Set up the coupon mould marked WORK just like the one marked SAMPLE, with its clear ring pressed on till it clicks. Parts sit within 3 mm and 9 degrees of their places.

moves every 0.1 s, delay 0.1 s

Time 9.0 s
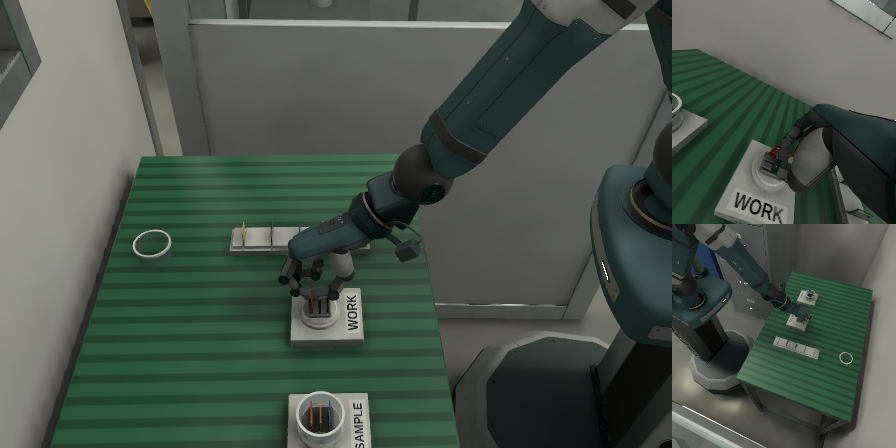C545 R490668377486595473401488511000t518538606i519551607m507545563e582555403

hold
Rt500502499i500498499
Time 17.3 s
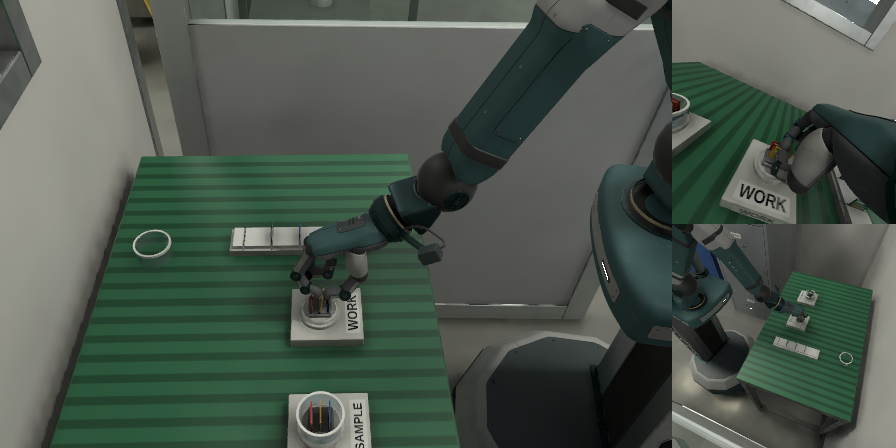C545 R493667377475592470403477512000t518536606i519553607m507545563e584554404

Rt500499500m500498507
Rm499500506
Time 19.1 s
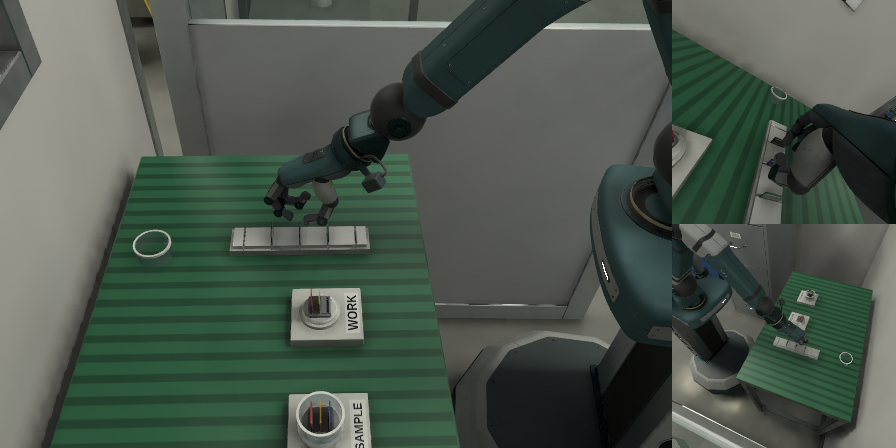C545 R485665412488598486403491523006t518532607i518562607m506543574e582555414

hold
hold
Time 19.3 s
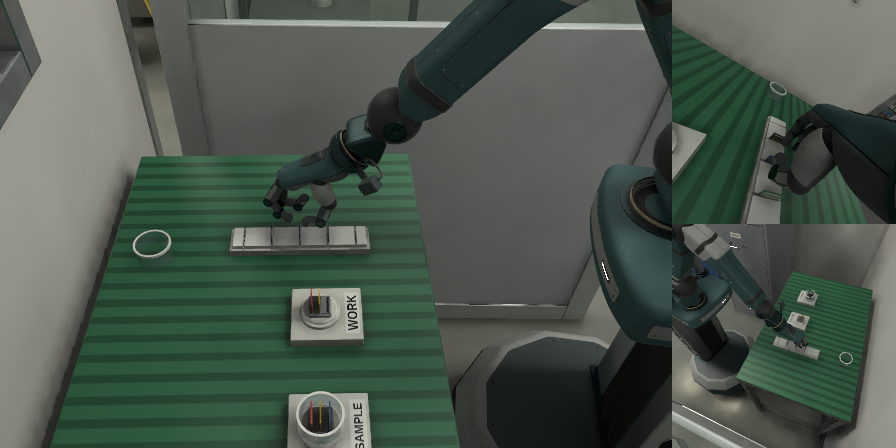C545 R484667413488598487403492523006t518532607i518562607m506543574e581555414

hold
hold
R500507500t500505500i500496501
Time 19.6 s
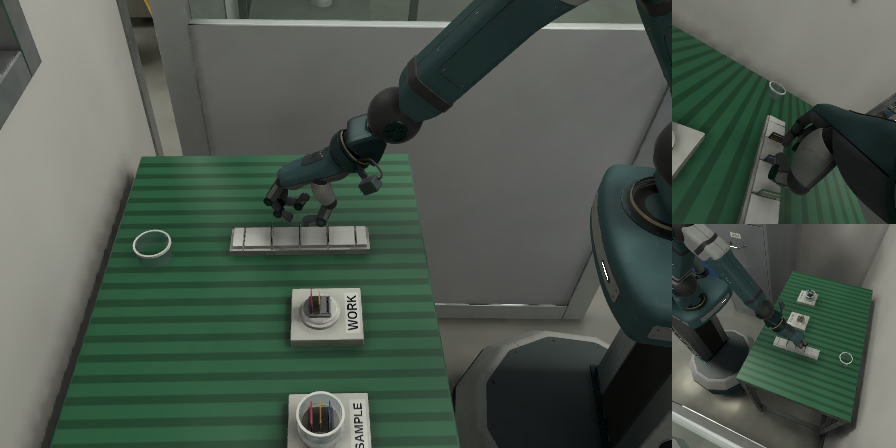C545 R484667414488598487403492524006t518532607i518562607m506543574e581555414

R500513500
R500513500i500495500
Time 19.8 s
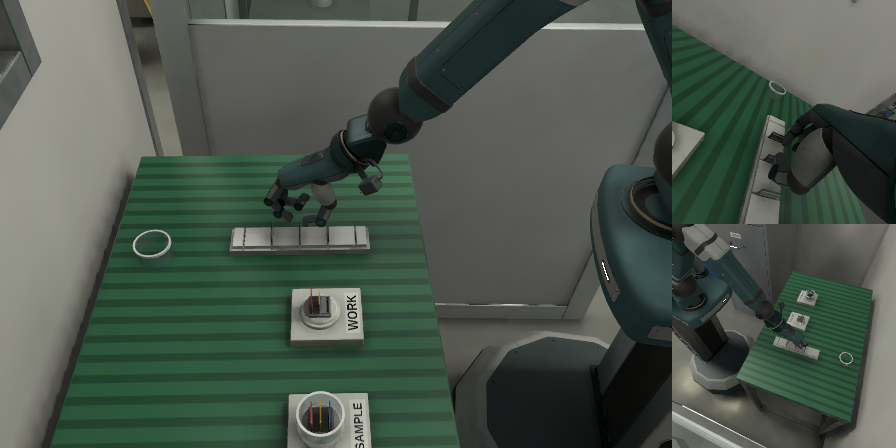C545 R484668414488598487403492524004t518533607i518561608m506543574e580556414

R500509500i500494500
R500505500t500501500i501494500
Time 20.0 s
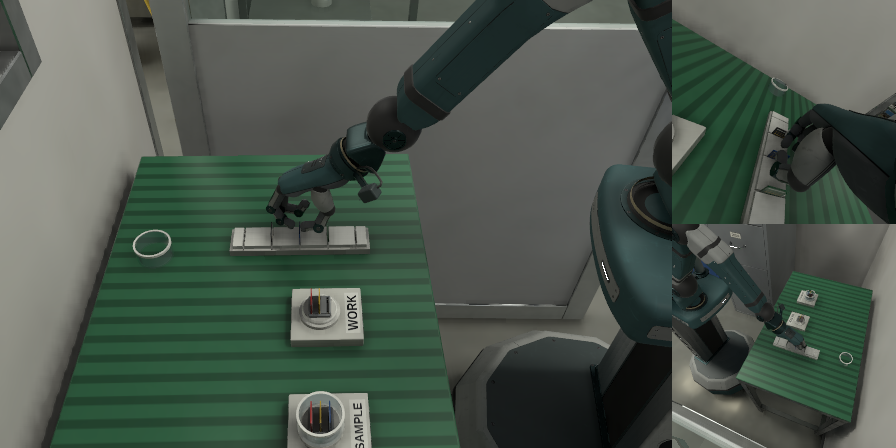C545 R484671414488598487403492524000t518536607i518558608m506543574e578557414

Rt500501500i501495500
Rt500502500
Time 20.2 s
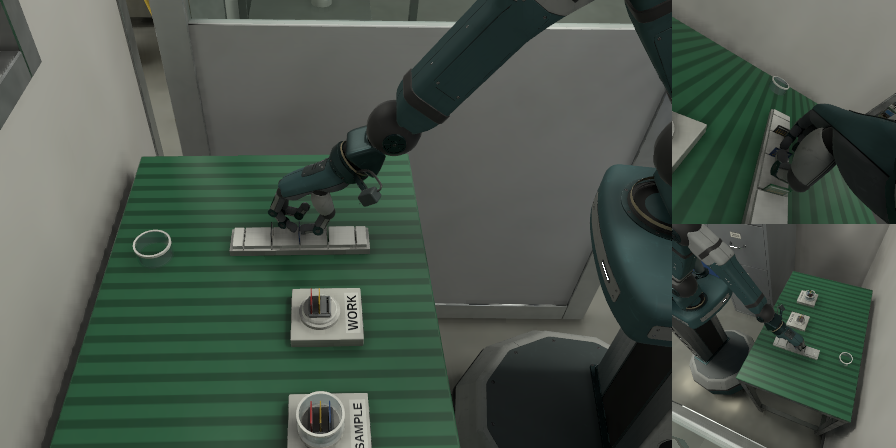C545 R484672414488598487403492523000t518537607i519554609m506543574e577557414

Rt500504500i500498499
Rt500501498i500498498
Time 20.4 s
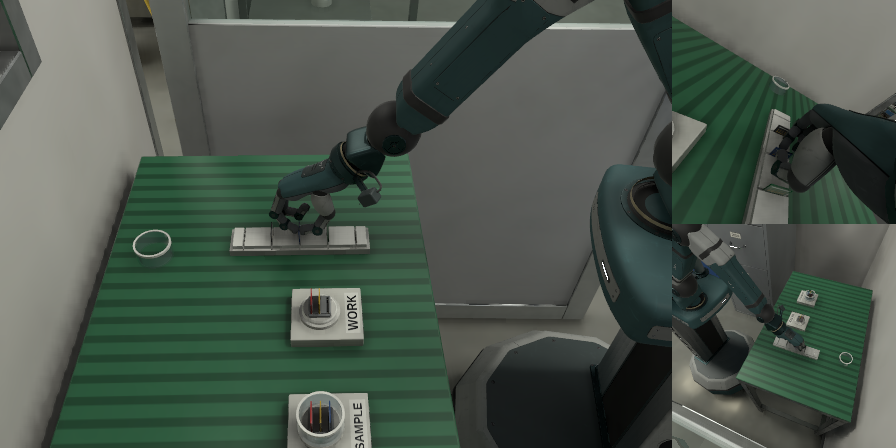C545 R484672414488598487403492523000t518538607i519552609m506543574e577558414

Rt501502497i501495497m500500498
Rt501503497m500500497
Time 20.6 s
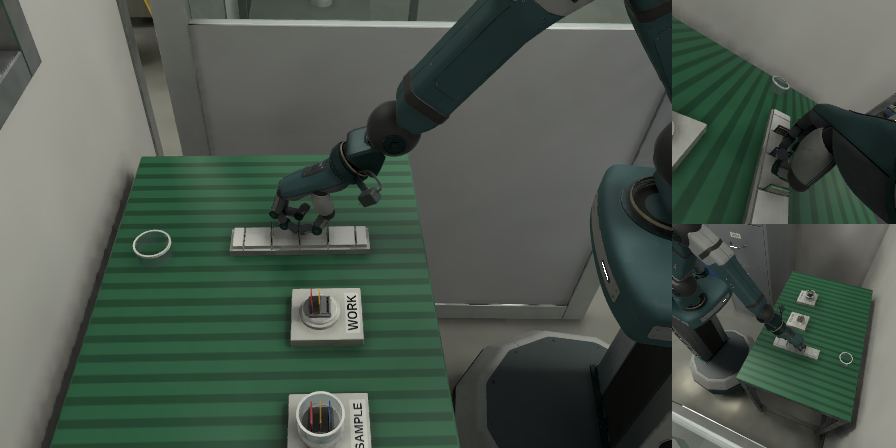C545 R484672414488598487403492523000t517538607i519552608m506543574e577557414

Rm500500497
Rm500500497
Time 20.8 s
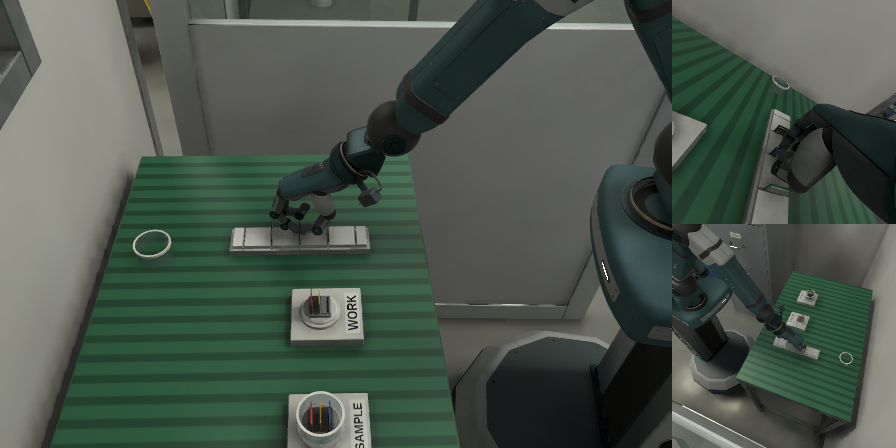C545 R484672414488598487403492523000t518538606i520551608m506543572e577558414

Rm500500497
Rm500500497
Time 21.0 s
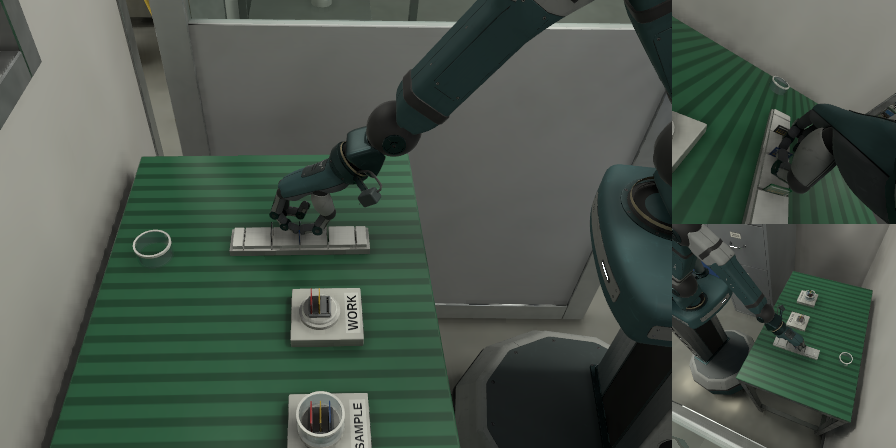C545 R484672414488598487403492523000t518538606i520551608m506543569e577558414

hold
Rm500500497
R500496501
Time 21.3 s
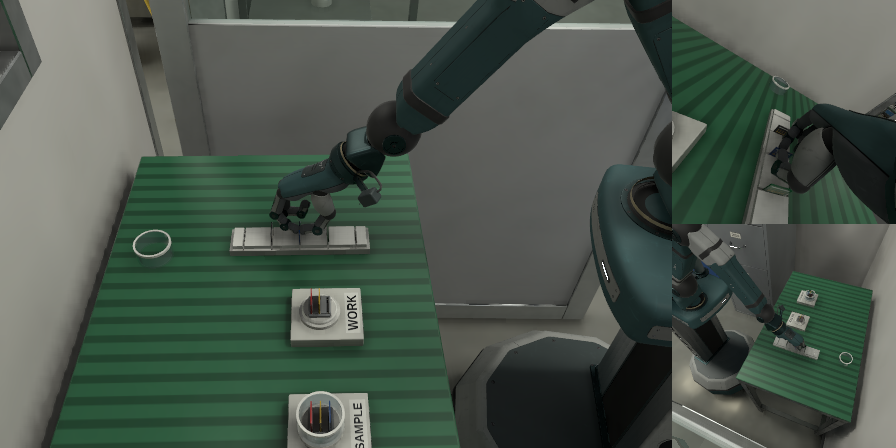C545 R484672414488598487403492523000t518538606i520551608m506543567e577558414

R500490501m500500497
R500480500
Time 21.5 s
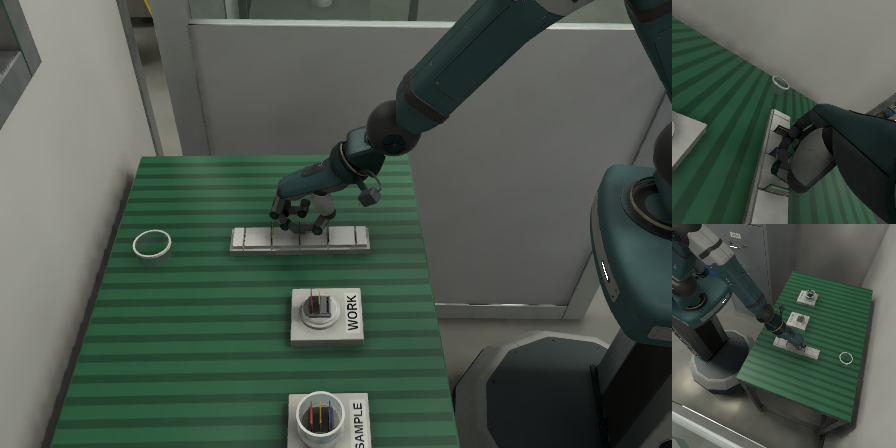C545 R484672414488598487403492523000t518538606i520551608m506543566e578557414

R501473497t500504498m500501498
R505474486499498502500
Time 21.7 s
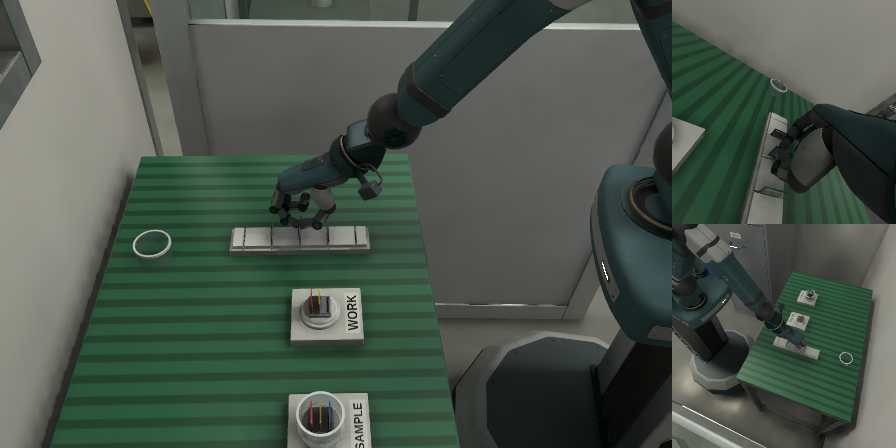C545 R484666413488598487403492523000t518538606i520551608m506543564e582554414

R509479473498497504500
R512488462496496506500
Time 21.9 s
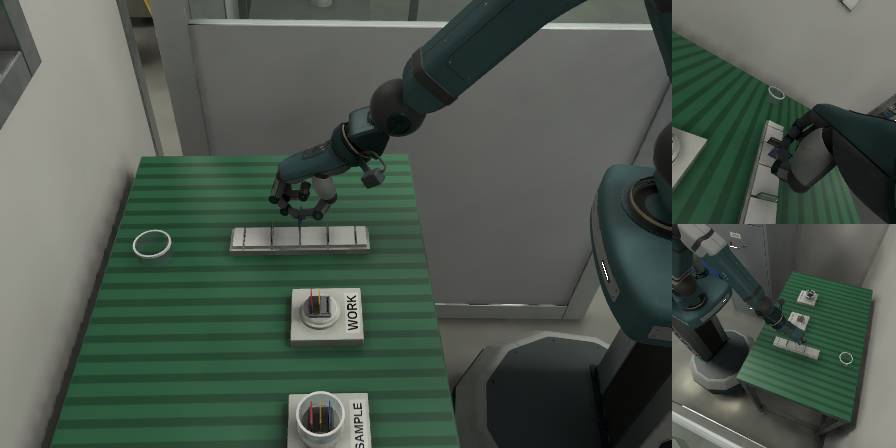C545 R485662411487598486403490522000t518538606i520551608m506544563e585553413

R515496456495495506500
R516500453494495506500
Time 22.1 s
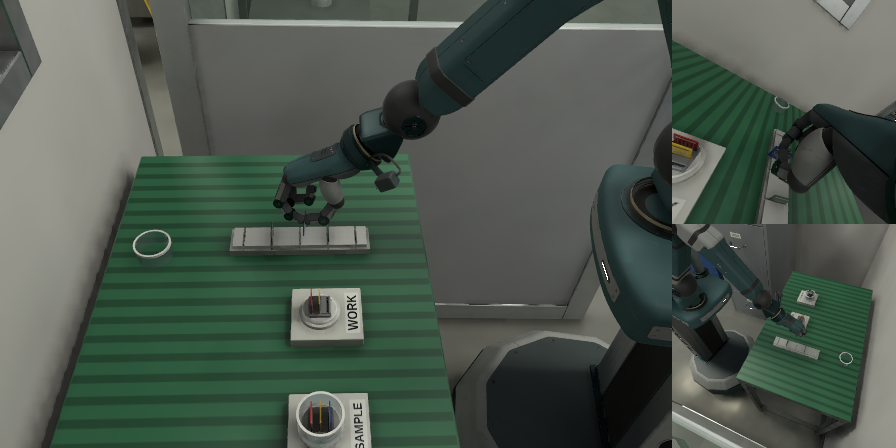C545 R488659403483597483403487520000t518538606i520551608m506544563e588551411

R515501453494495506500
R514503454494494506500
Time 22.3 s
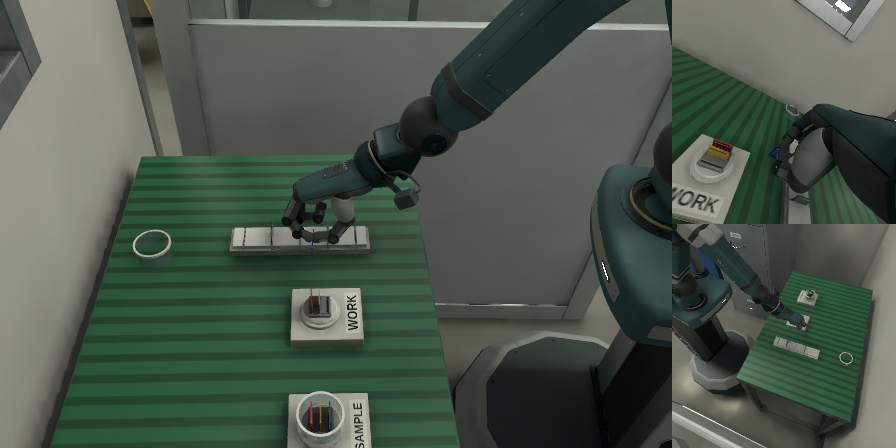C545 R491659393480596479403483517000t518538606i520551608m506544563e591551409

R513506458494494505500
R509512472
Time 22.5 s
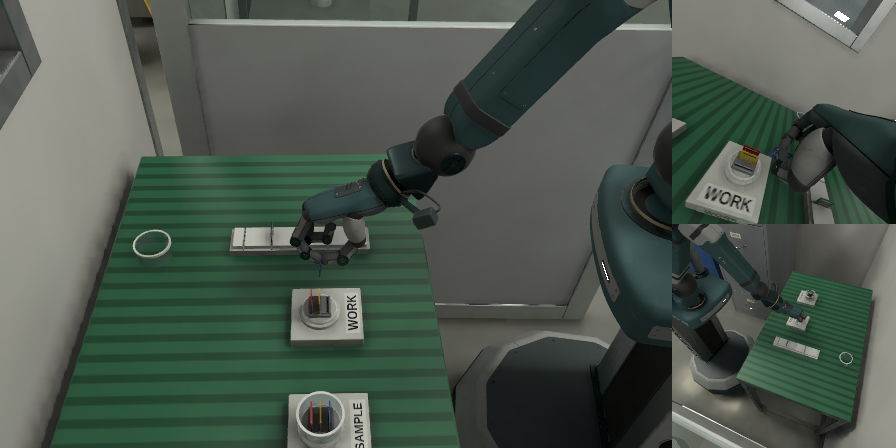C545 R494659384476594474403479513000t518538606i520551608m506544563e591550407

R504515487498498501500
R501510496
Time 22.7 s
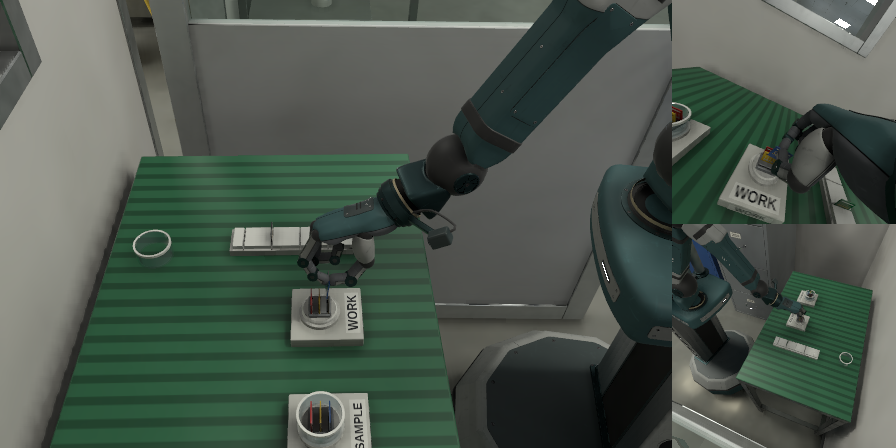C545 R496662377475592470403477511000t518538606i520551608m506544563e590551405

R501503498
hold
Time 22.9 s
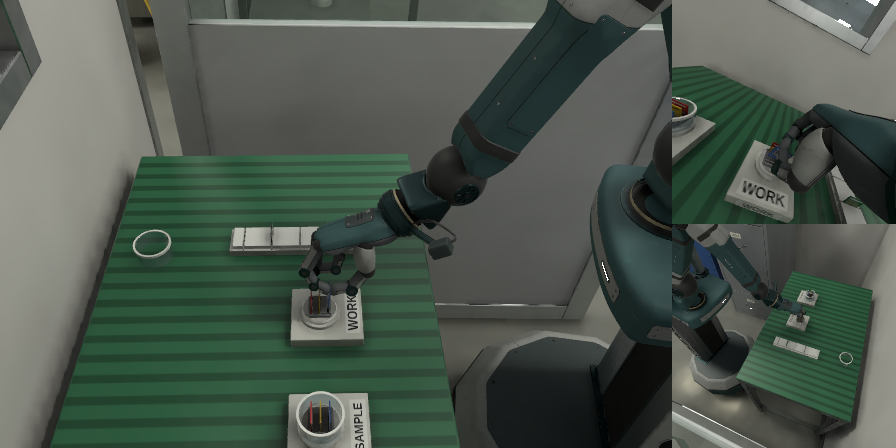C545 R496664377475592470403477511000t518538606i520551608m506544563e588552404

hold
R500503500
